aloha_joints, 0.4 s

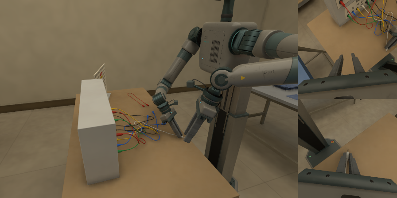R joints 28 12 -63 96 63 -85 -67, 351 111 17, -39 43 -82, 74 67 0, 12. L joints 106 82 -122 125 77 -56 16, 495 413 245, 29 -18 -94, -51 -86 0, 34. Torso joints 906. Base. Camera 826 902 646, -30 -87 -40, -95 32 1
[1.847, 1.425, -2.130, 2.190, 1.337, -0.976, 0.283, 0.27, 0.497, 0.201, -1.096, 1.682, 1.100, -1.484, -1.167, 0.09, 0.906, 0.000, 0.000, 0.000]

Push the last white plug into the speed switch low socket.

[1.848, 1.426, -2.130, 2.191, 1.337, -0.976, 0.283, 0.27, 0.513, 0.207, -1.064, 1.769, 1.110, -1.538, -1.076, 0.00, 0.906, 0.000, 0.000, 0.000]
